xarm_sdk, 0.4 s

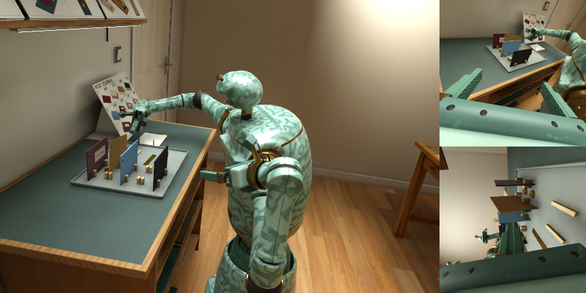R 544 -356 108, 22 95 -22, 15 -26 -95, 0. L 301 307 245, 46 -83 -32, -87 -49 1, 110. Base. Camera 519 1095 632, -23 -90 -37, -97 21 11
right.set_servo_cartesian([544.4, -356.0, 107.9, -102.9, -11.8, -10.6])
right.set_gripper_position(0)
left.set_servo_cartesian([301.3, 307.5, 245.2, 177.9, -71.6, -58.6])
left.set_gripper_position(850)
base.move(0.0, 0.0, 0.0)

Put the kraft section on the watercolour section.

right.set_servo_cartesian([530.1, -359.0, 115.2, -107.9, -11.8, -11.8])
right.set_gripper_position(260)
left.set_servo_cartesian([300.9, 307.4, 245.3, 178.0, -71.6, -58.7])
